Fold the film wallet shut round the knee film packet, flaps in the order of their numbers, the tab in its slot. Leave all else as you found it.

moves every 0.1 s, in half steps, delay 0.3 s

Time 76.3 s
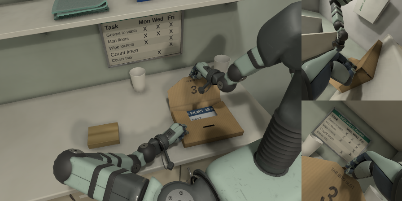C542 R538643450460573556479433571000t513531605i520541605m503541605r489539603e597567387 L523676391557567548449575457000t518463567i514458605m505464562r492467555e438623327

Li500501499
Ri494489495r501496498 Li500501499
Li500500499
Lt499500500i500500499
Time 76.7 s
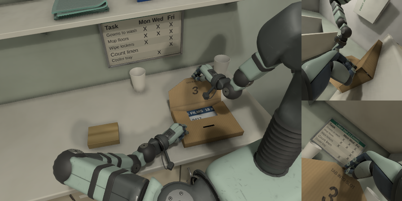C542 R539641446456567560481428566000t513530605i522540605m503540605r489539603e597566386 L523676391557567548449575457000t518463567i514458605m505464562r492467555e438623327

Rt501513496i497492497m500499500r501497498 Li500500499
R500506504t500504499i500498499r500499500 Li500500499
R499510513499502497500t500499500i501501500m500501500r500501500 Li500500499
R496516529496504494500
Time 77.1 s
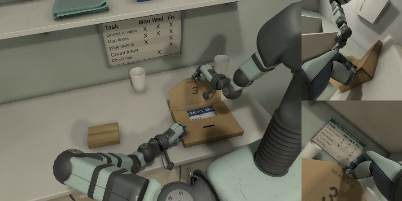C542 R539641445455567560481428566000t513530605i520539605m503540605r489539603e597566386 L523676391557567548449575457000t518463567i514458605m505464562r492467555e438623327

R494522541491504492500i501502501m500501500r500501500 Lt501500500
R498522540482502486500t500500499m500501500r500501500
R503522538476498479500t500498499i501505501m500504499r500504500
R507518535474498478500t500495499i500510500m500509499r500510500
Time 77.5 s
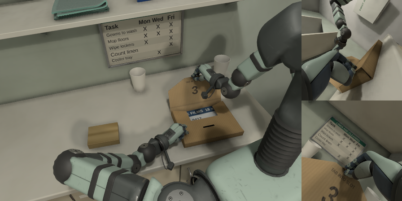C542 R538642449458568560480428567000t513527606i520539605m503541605r489540603e597567388 L523676391557567548449575457000t517463567i514458605m505464562r492467555e438623327

R507516535474498478500t500492499i499513500m500512500r501511500 Li499500499
R506518537475498476500t500491500i499512499m500512501r501512500 Li499500499
R507520535475498476500t500491500i499513500m500511501r501512499 Li499499499
R506522533474498478500t500490500i498512500m500511501 Li499499499
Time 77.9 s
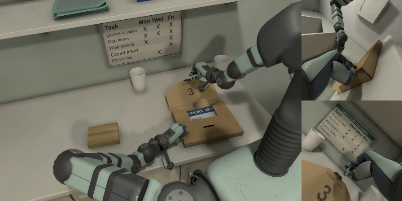C542 R538647456467581549472442577007t513526605i521544606m503546604r489545603e596568388 L523676391557567548449575457000t518463567i514458605m505464562r492467555e438623327

R505524530474498480500t500490500i498512500m500511500r500510500
R503528528474498480500t500489500i498512500m500511500r500512500
R502534525473498482500m500508500r500511500 Lt500501501
R503542519472496484500t500496500
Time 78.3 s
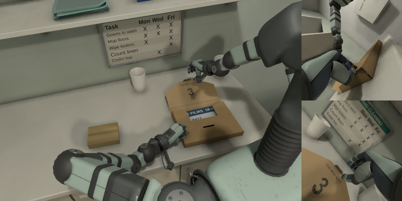C542 R540652464481593532463463585033t512515604i519560606m503561605r490560602e594569389 L523676391557567548449575457000t518463567i514458605m505464562r492467555e438623327

R503548514472496484500t501500500
R500550511471496486500t500502500
R499544506473496486500 Lt499500501
R504518491484498491500t500501500
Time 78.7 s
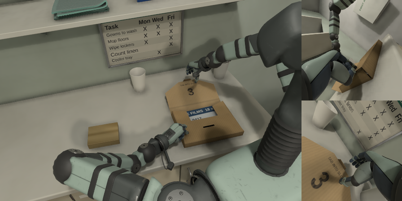C542 R540660468494599512458487590055t512505605i517572606m503572605r490572602e589575394 L523676391557567548449575457000t518463567i514458605m505464562r492467555e438623327

R506486475
R509456465503496503500
R513440460507492505500
R516434452508484506500 Lt501501500
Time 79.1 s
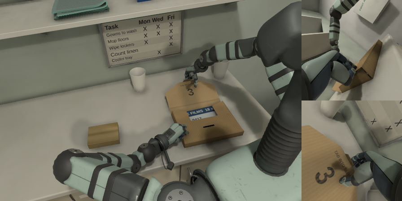C542 R540668469503600494456507589053t513506605i517572606m503572605r490573602e585582398 L523676391557567548449575457000t517463568i514457605m505464562r492467555e438623327

R518436442507478505500
R521442435503474503500
R523448430502470501500
R525456421500466500500i501498500
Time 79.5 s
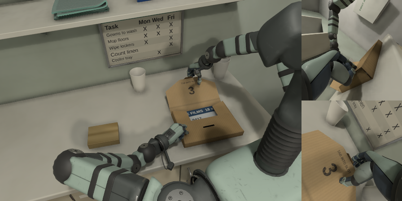C542 R542657461501600498450502586054t513506605i517573605m503572605r490573602e591571391 L523676391557567548449575457000t517463568i514457605m505464562r492467555e438623327

R525466415498466499500
R525480411497466501500 Lt500500499
R525492411499464502500i500498500
R524504412500462500500
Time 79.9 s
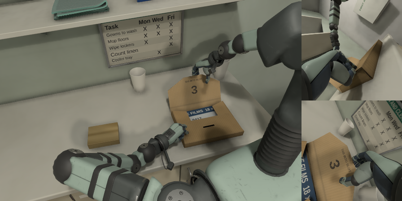C542 R547646446500600501432500573054t513506605i517573605m503572605r490573602e603561380 L523676391557567548449575457000t518463568i514457605m505464562r492467555e438623327

R523512416498462499500
R521524426498464499500
R518534438500464500500 Lt501499500
R516542448499462502500e526516526
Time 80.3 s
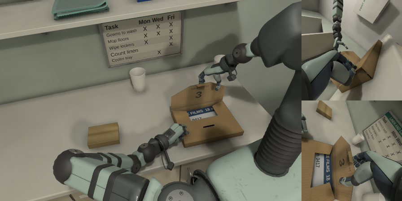C542 R552644427500600501415499553054t513506605i518573605m503572605r490573602e614557371 L523676391557567548449575457000t517463568i514457605m505464562r492467555e438623327

R512548455497462501500i501498500e519520536 Li500499499
R511550463498466499500 Li500499499
R508550471500472500500 Li500499499
R507544479500476500500 Li500499499
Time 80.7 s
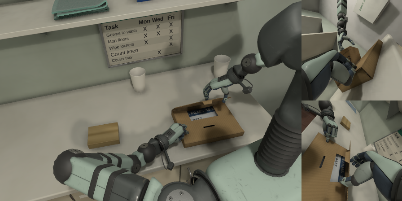C542 R556651414500600501404500528054t513506605i517572605m503572605r490573602e621559372 L523676391557567548449575457000t518463567i514457605m505464562r492467555e438623327

R505536487500480500500 Li500500499
R502520494 Li500500499
Lt500501500i500500499
Li500500499
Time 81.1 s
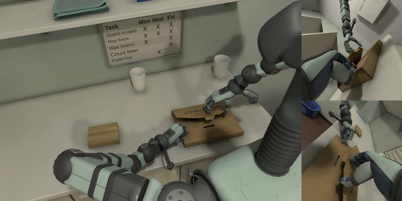C542 R557661407500600500400500506053t513506605i518572605m503572605r490573602e622563379 L523676391557567548449574457000t518462567i514457605m505464562r492467555e438623327

Li500500499
Ri499500500
Ri500501500 Lt499500500
R500500500
Li500499499
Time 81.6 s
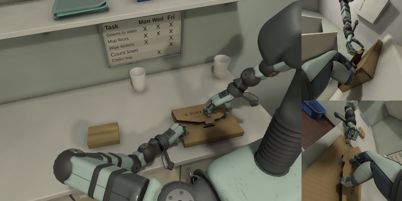C542 R558664407500600500400500501053t513506605i518571605m503572605r490573602e621564381 L523676391557567548449574457000t518463567i514457605m505464562r492467555e438623327

Li500499499
Li500499499
Li500499499
Li500499499
R503506499 Li500500499
R503516497 Li500500499
R503522497i499501500 Lt501500500i500499499
R503520497500502500500 Li500499499
R503512499 Li500500499
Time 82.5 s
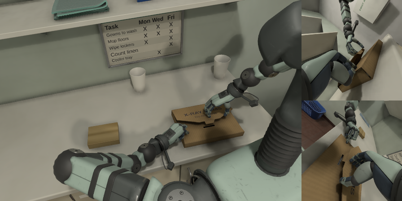C542 R558665407500600500400500501053t513506605i518572605m503572605r490573602e621565381 L523676391557567548449575457000t517463567i514457605m505464562r492467555e438623327

Li500500499
Li500500499
Li500499499
Li500499499
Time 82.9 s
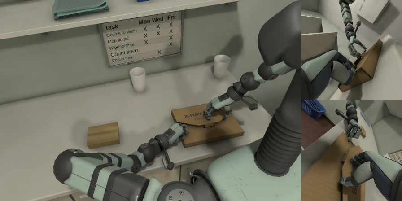C542 R558668407500600500400500502054t513506605i517573605m503572605r490573602e621566384 L523676391557567548449575457000t518463567i514457605m505464562r492467555e438623327

R500500500 Li500500499
R501502503i500499501 Lt500501501i500500499
R501504503 Li500500499
R502508501 Li500500499
R500508500i501499500 Li500499499
Li500499499
Ri500499499 Li500499499
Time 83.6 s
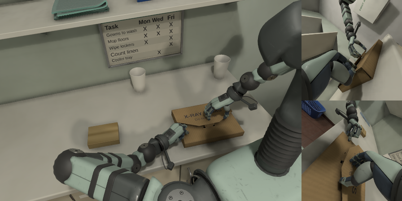C542 R558669407499600500400500502054t513506605i517573606m503572605r490573602e620567385 L523676391557567548449575457000t518463567i514457605m505464562r492467555e438623327

Li500499499
Li500499499
R502504496 Li500499499
R502510494 Li500499499
R503514493 Li500499499
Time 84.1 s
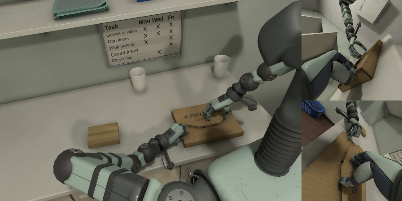C542 R558669407499600500400499502054t513506605i518572605m503572605r490573602e620567385 L523676391557567548449574457000t518463567i514457605m505464562r492467555e438623327

R503512493m501500500 Li500499499
R502510494 Li500499499
Ri500501500 Li500499499
R504500495m501501501 L501500498
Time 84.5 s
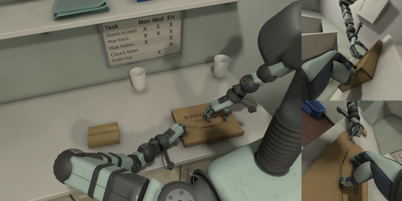C542 R558671407499600500400499502053t513506605i518572605m503572605r490573602e620568386 L523676391557567548449574457000t518463567i514457605m505464562r492467555e438623327

R503492497m501501501 L501496498
R501484498 L502488496t499500501
R501476498 L502482496t499500500
R502480496 L502484496t500500499i500499500
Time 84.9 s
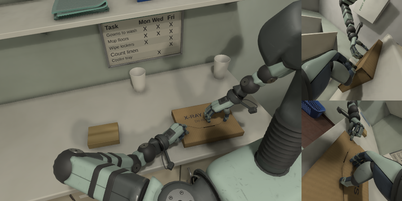C542 R558671406499600500400499502054t513506605i518572605m503573605r490573602e620568387 L523676391557567548449574457000t518463568i514457605m505464562r492467555e438623327

hold
hold
Li500499501
hold
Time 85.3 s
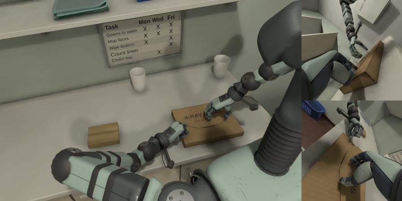C542 R558668406500600500400500502054t513506605i518573605m504573606r490573602e621566383 L524673391557567548448574457000t517463568i515460604m505464562r492467555e437621327

L501498498
hold
R500498496 L503496497
hold
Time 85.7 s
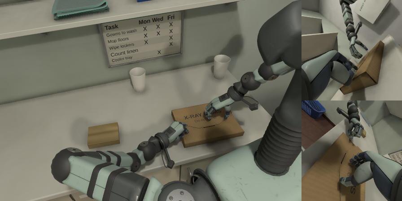C542 R558668406500600500400500502054t513506605i518573605m504573606r490573602e621566383 L524673391557567548449574457000t518463568i515460605m505464562r492467555e437621327

R501498498
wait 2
R504462506501500503500t500498500i500502500m500502500r500502500 L492462494
R508428517501498509500t500494500i500505500m500505500r500506500 L478424491499502502500
R518418534501496518500t500491500i500508500m500508500r500509500 L457414484498506504500
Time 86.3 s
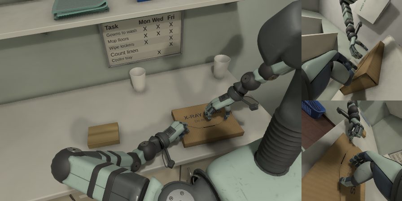C542 R558668406500600500400500502054t513506605i518573605m504573606r490573602e621566383 L524673391557567548449574457000t518463568i515460605m505464562r492467555e437621327

R526428550500496526500t500489500i500510501m500510500r500509500 L440426479496510505500
R532436563500496530500t500489499i500508500m500511500r500510500 L431434479495510507500
R530444563501496529500t500490497i500510497m500511498r500510499 L432442482495510507500
R520466539501498518500t500490495i500510495m500511496r500511497 L455464488
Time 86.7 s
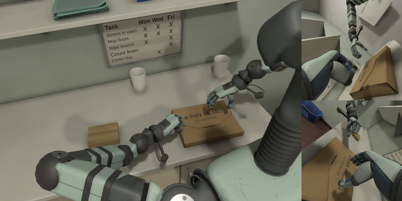C542 R560654411490600500400490500068t513499605i518579605m504579606r490580602e628564377 L517659389557568546447573458000t518463568i515460605m505464562r492467555e435611318

Rt500489495i500512494m500511495r500510495
R501498498t499490494i500512493m500511493r500510494
Rt498490493i500512492m500511492r500512492
Rt500489492i500511492m500511492r500512491 L501498498
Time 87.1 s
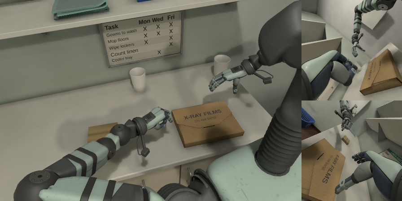C542 R565644422474597500403474498081t513485601i518592602m504593603r490593600e639570377 L506649386558571541442571459000t518463568i515460605m505464562r492467555e433605301

Rt500491492i500509493m500509493r500509492
Rt501494495i500505496
Rt501498497
Lt500499501i500499501
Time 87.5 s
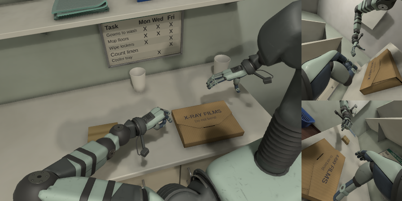C542 R565644422474597500403474498081t512472593i518607593m504607594r490607591e640570377 L505649386558571541442571459000t518463568i515460605m505464562r492467555e433605301

Rr500501500 Lt500500511i499489503m500500507r500500503
Lt498512530i500474504m499495523r499501516
Lt496535534i502464501m498473538r498483539
Lt496545523i503466498m498454534r497454543
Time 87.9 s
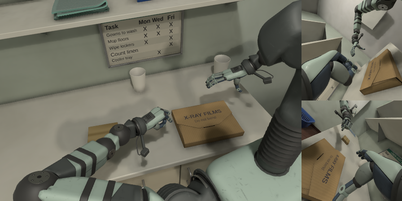C542 R565644422474597500403474498081t513469589i518610590m504611591r490611587e640570377 L506649386558571541442571459000t518463568i515458605m505464562r492467555e433605301

Lt498533508i503475496m499458518r499450529
Lt499517499i502485496m501475504r500464508
Lt499507498m501486500r500481498
Lr500490498
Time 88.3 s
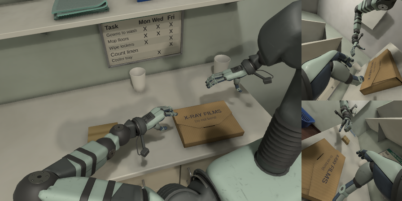C542 R565644422474597500403474498081t513469589i518610590m504611591r490611587e640570377 L506649386558571541442571459060t513499605i516421607m503431605r490439602e433605301

hold
Lt500501500
hold
hold
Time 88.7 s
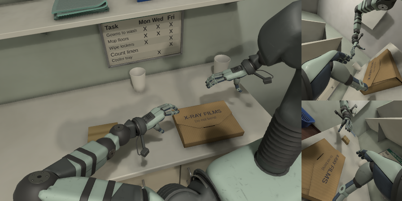C542 R565644422474597500403474498081t513469589i518610590m504611591r490611587e640570377 L506649386558571541442571459081t513510603i518414605m504411606r490411603e433605301

hold
hold
hold
hold
hold
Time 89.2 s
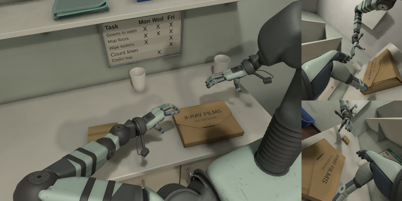C542 R565644422474597500403474498081t513469589i518610590m504611591r490611587e640570377 L506649386558571541442571459081t513511603i518414605m504410606r490410602e433605301

hold
hold
hold
hold
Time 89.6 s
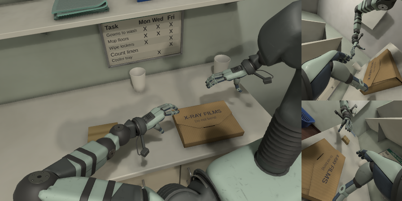C542 R565644422474597500403474498081t513469589i518610590m504611591r490611587e640570377 L506649386558571541442571459081t513511603i518414605m504410606r490410602e433605301

hold
hold
hold
hold
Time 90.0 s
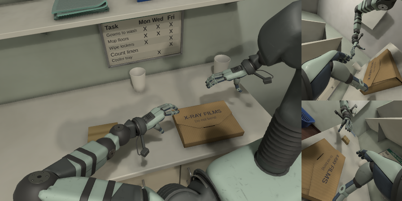C542 R565644422474597500403474498081t513469589i518610590m504611591r490611587e640570377 L506649386558571541442571459081t513511603i518414605m504410606r490410602e433605301

done
